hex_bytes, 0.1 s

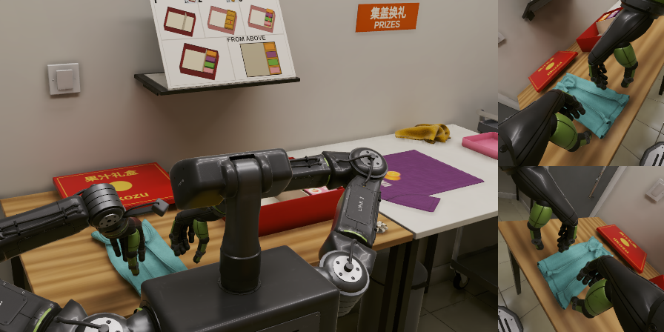R -109 658 1105, -10 99 -10, -83 -2 56, 33, tips 14 23 124, 21 71 125, 4 71 125, -13 72 122, -28 73 109. L -212 652 1050, 14 99 4, 5 3 -100, 33, tips 15 -23 124, 21 -71 125, 4 -71 125, -13 -72 121, -27 -74 110. Base. Camera 731, 1 37 93, 100 -4 0

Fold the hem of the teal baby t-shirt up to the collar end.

8027FE827800800800A8B80080080080080080080080080080080080080080080080A7FB825800800800A6C800800800800800800800800800800800800800800800800800800
